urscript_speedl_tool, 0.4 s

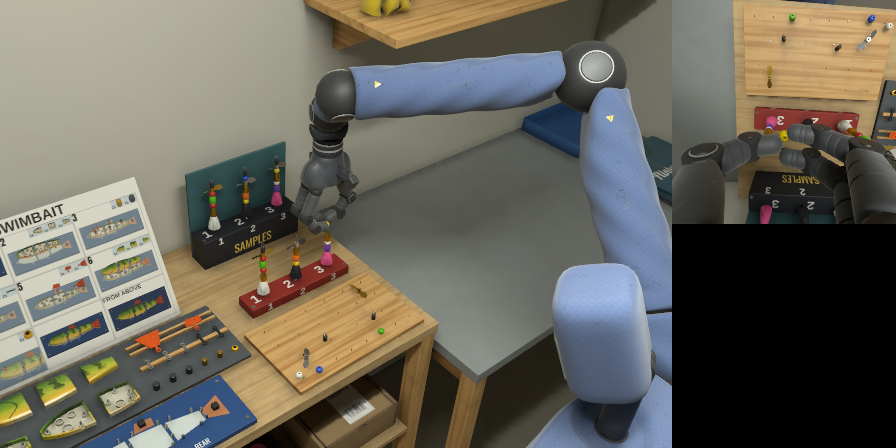R 19 894 1224, 0 100 -1, -78 -1 -63, 0, tips 0 -13 158, 15 12 160, -15 5 158. Base. Camera 1937, 3 59 81, 100 -5 0

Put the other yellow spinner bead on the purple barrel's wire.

speedl(in_tool([-0.052, -0.057, 0.008, 0.00, 0.00, 0.00]), a=5)
rq_move(255)
set_thumb([0.000, 0.000, 0.000])
set_index([0.000, 0.000, 0.000])
set_middle([0.000, 0.000, 0.000])
set_base([0.000, 0.000, 0.000])
